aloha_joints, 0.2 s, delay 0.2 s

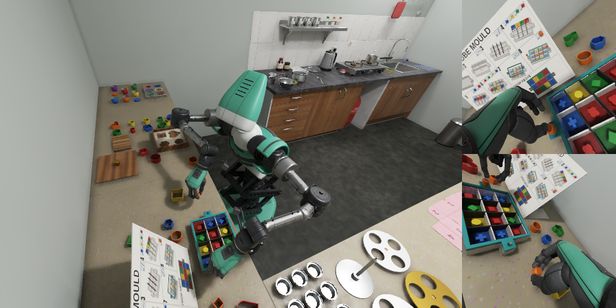R joints 124 9 -89 103 69 -81 77, 490 138 75, -1 0 -100, 94 33 -1, 10, tips 15 34 124, 24 58 125, 6 60 125, -10 43 56, -22 42 51. L joints 113 85 -81 92 94 -66 -5, 578 463 78, 0 0 -100, -98 20 0, 23, tips 15 -28 124, 24 -66 125, 6 -66 125, -10 -40 66, -21 -39 60. Torso joints 97. Base. Camera 773 707 854, -48 -60 -64, -81 58 7
[1.980, 1.490, -1.409, 1.614, 1.637, -1.154, -0.083, 0.24, 0.015, -0.028, 0.124, 0.024, -0.066, 0.125, 0.006, -0.066, 0.125, -0.010, -0.040, 0.066, -0.021, -0.039, 0.060, 2.165, 0.163, -1.556, 1.793, 1.208, -1.406, 1.346, 0.11, 0.015, 0.034, 0.124, 0.024, 0.058, 0.125, 0.006, 0.060, 0.125, -0.010, 0.043, 0.056, -0.022, 0.042, 0.051, 0.097, 0.000, 0.000, 0.000]

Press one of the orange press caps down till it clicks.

[1.980, 1.490, -1.409, 1.615, 1.638, -1.154, -0.083, 0.24, 0.015, -0.027, 0.124, 0.024, -0.065, 0.125, 0.006, -0.066, 0.125, -0.010, -0.040, 0.066, -0.021, -0.040, 0.060, 2.153, -0.064, -1.556, 1.544, 1.210, -1.309, 1.218, 0.00, 0.018, 0.055, 0.116, 0.022, 0.048, 0.121, 0.005, 0.049, 0.120, -0.010, 0.044, 0.056, -0.021, 0.042, 0.051, 0.097, 0.000, 0.000, 0.000]
